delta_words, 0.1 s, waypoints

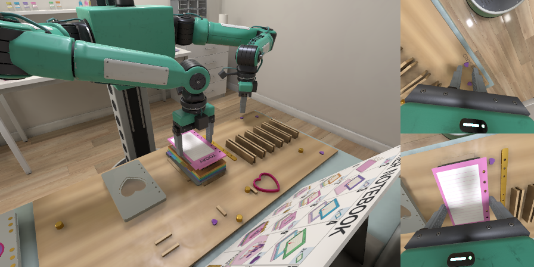R -17 377 514, 1 100 0, 81 -1 59, 96. L 173 393 788, 1 100 -1, 14 1 99, 23. Base. Camera 449, 0 55 84, 100 0 0

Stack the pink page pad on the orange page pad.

R down 8 close 10 L right 0 B500500500
